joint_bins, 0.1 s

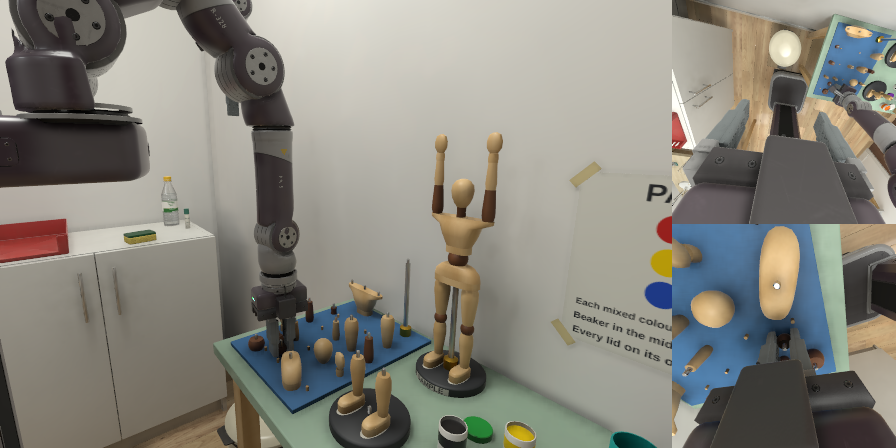R joints 1 50 78 52 -5 0 105, 326 -193 24, 0 0 -100, -98 18 0, 19. L joints -14 8 10 106 0 56 14, 401 104 490, 0 0 -100, 0 -100 0, 94. Torso joints 858. Base. Camera 24 -757 400, 60 77 -21, 79 -61 0

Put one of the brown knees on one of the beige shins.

133 115 131 136 131 130 120 1 128 127 130 127 128 128 128 255 128 128 128 128
